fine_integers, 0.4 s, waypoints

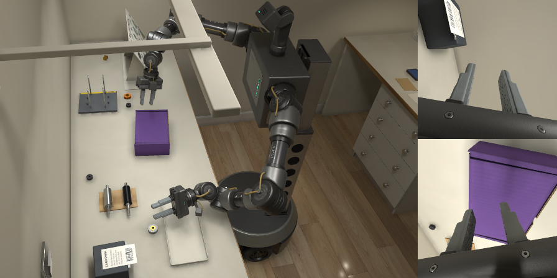R 605 -65 160, 18 28 -94, -92 -30 -26, 36. L 591 537 136, 92 39 3, 12 -36 92, 34. Base. Camera 611 1418 1341, -15 -71 -69, -99 14 7
60519,-6518,15964,-22985,16116,186,3606,59126,53723,13588,13176,13287,17891,3400,0,0,0

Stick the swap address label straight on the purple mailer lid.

58822,-5669,16564,-20440,20965,2894,3606,61601,63976,12088,10148,19508,17876,3400,0,0,-6
